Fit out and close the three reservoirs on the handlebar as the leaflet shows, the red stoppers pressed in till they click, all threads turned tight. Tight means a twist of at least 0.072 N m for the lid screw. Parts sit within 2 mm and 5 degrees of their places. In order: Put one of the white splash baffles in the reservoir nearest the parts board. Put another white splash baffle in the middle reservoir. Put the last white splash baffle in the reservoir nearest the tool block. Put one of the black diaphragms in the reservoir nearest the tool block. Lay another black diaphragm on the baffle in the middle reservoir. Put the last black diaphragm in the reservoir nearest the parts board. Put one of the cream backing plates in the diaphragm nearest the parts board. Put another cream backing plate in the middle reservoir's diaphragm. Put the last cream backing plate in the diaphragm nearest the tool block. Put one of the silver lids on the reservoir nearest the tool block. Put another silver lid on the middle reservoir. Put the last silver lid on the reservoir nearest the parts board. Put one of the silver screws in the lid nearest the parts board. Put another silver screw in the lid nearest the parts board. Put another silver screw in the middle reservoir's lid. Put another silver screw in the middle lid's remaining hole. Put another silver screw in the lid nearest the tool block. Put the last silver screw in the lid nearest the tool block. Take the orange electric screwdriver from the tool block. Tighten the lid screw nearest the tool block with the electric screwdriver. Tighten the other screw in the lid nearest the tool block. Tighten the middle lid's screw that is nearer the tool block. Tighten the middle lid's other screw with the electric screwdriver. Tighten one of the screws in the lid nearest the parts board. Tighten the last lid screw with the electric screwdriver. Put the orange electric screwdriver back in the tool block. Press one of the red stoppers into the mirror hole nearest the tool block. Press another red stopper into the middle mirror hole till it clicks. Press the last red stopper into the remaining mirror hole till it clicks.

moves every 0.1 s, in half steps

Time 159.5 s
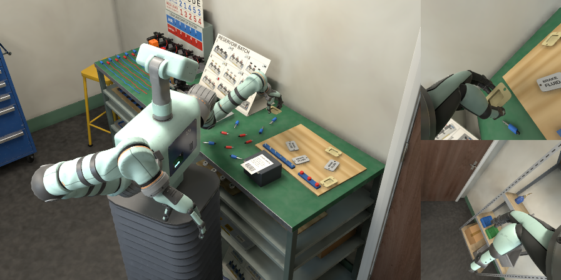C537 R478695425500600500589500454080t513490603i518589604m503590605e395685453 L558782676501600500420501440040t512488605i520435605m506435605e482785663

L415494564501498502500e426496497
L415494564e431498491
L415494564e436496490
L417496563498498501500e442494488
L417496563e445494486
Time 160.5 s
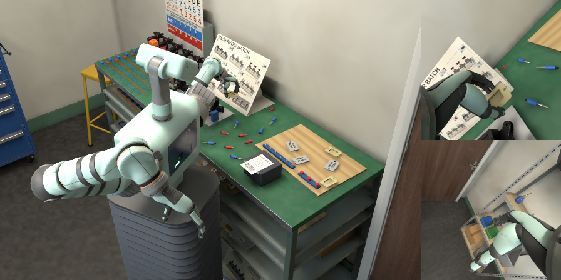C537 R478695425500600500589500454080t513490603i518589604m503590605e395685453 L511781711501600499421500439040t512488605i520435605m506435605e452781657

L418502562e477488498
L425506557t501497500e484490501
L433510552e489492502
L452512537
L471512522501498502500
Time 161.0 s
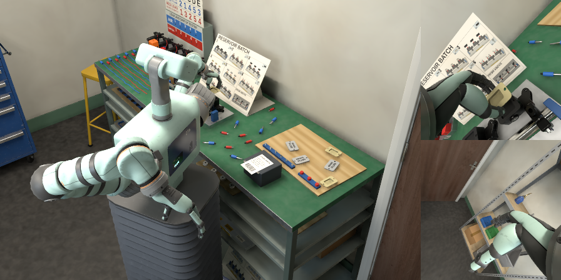C537 R478695425500600500589500454080t513490603i518589604m503590605e395685453 L492784725501600499422500438040t513487605i520435605m506435605e447779657

L489508509
Lt500498500
hold
hold
Lm500501500
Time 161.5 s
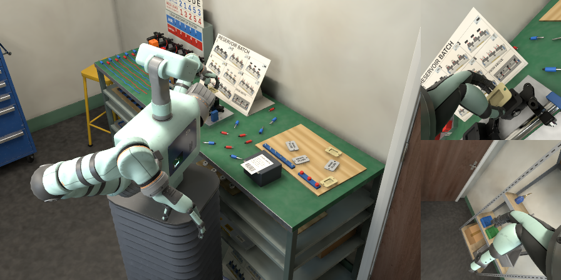C537 R478695425500600500589500454080t513490603i518589604m503590605e395685453 L490785726500600500422500437040t513488605i520435605m506435605e447779657

hold
hold
L504498499
Li499501500
L503496498
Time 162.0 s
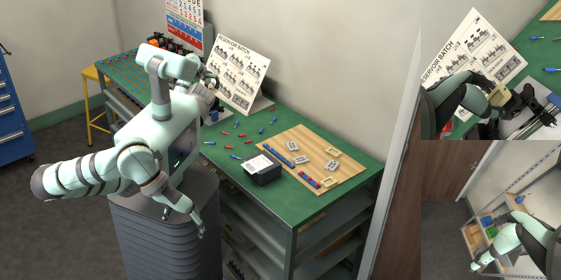C537 R478695425500600500589500454080t513490603i518589604m503590605e395685453 L491785726500600500422500437040t513488605i520435605m506435605e448779657

hold
L502498499i500501500
hold
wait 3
L500516500500502500500
L500532500t499498500
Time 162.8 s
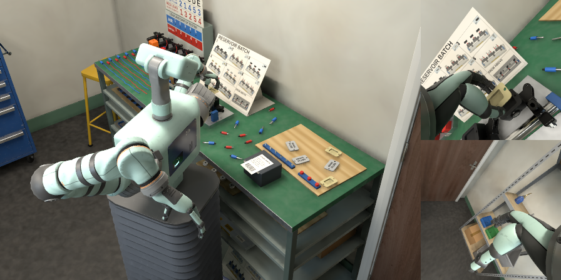C537 R478695425500600500589500454080t513490603i518589604m503590605e395685453 L491787726500600500422500438040t513488605i520435605m506435605e448780657

L502534499e516524484
L502530499e516522484
L502522499
L500514500
L502508499
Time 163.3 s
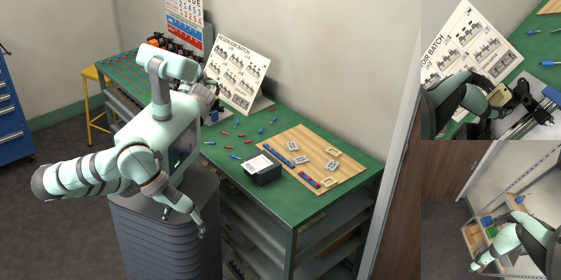C537 R478695425500600500589500454080t513490603i518589604m503590605e395685453 L490794726500600499422500438040t512488605i520435605m506435605e451784653

L502504499
hold
hold
Lt500499500
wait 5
L502482499
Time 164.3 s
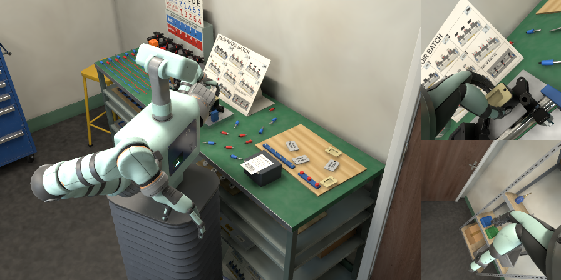C537 R478695425500600500589500454080t513490603i518589604m503590605e395685453 L491795726500600500422500438040t512488605i520435605m506436605e451784653

L502464499
L502460499
L500464500
L500474500e497492509
L502486499
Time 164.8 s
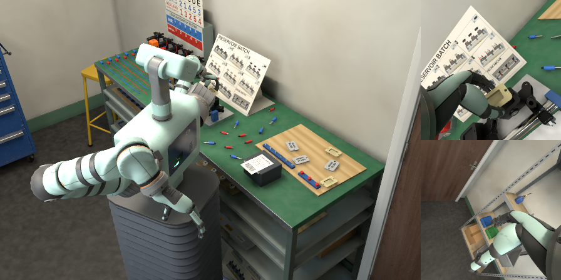C537 R478695425500600500589500454080t513490603i518589604m503590605e395685453 L490787726500600500422500438040t512488605i520435605m506436605e448780656

hold
L503496501
hold
hold
hold
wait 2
